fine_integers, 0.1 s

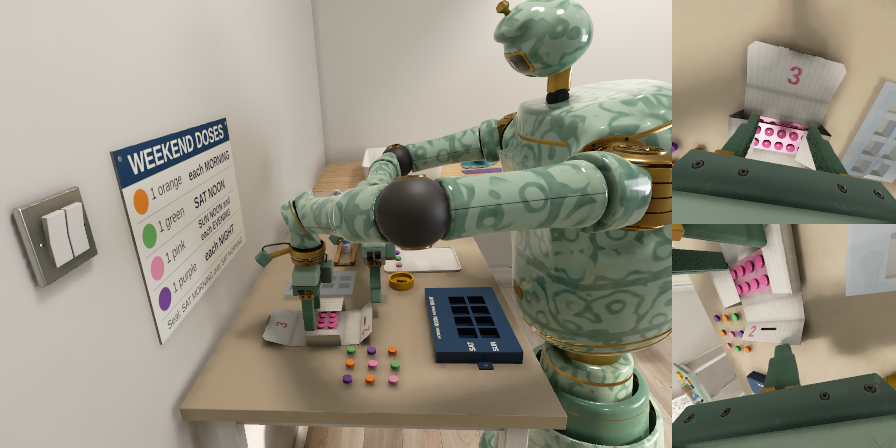R 459 67 843, -1 55 -84, 1 -84 -55, 0. L 587 111 835, 3 -3 -100, 1 -100 3, 66. Base. Camera 434 831 1283, 12 -93 -34, -99 -10 -8
45934,6688,84327,-25640,-162,96,0,58675,11081,83486,31126,125,542,6637,0,0,0

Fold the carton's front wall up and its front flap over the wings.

46606,6717,83807,-25652,112,-841,0,58592,11116,82777,31166,49,424,6623,2,7,1
